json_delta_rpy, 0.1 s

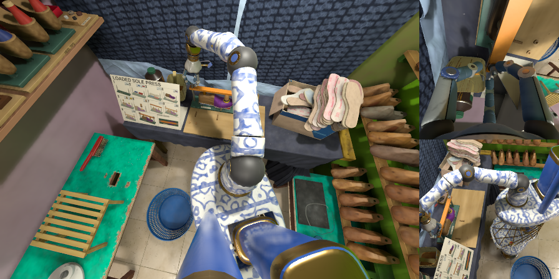R 663 61 938, -2 12 -99, -76 64 9, 30, tips 0 -22 147, 20 11 146, -20 13 147. Base. Head -15 66. Camera -3 136 1569, 39 -11 -91, -26 -97 0

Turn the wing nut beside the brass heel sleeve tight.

{"arm": {"position": {"x": 7.0, "y": -7.4, "z": -0.8}, "rotation": {"roll": 0.5, "pitch": -1.6, "yaw": 11.3}, "grip": 0.20, "index": {"index_x": 0.8, "index_y": 0.3, "index_z": -1.0}, "middle": {"middle_x": 0.3, "middle_y": -1.5, "middle_z": -0.4}}}
